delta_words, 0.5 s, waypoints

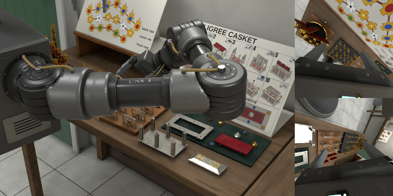R -33 588 1042, -60 71 36, -76 -65 1, 110. L -221 501 1483, 0 100 0, 98 0 -20, 110. Base. Camera 788, 0 52 85, 100 -1 0

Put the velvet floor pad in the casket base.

R right 8 down 12 near 2 tipnear 14 ccw 3 tipright 21 L away 1 B500500500
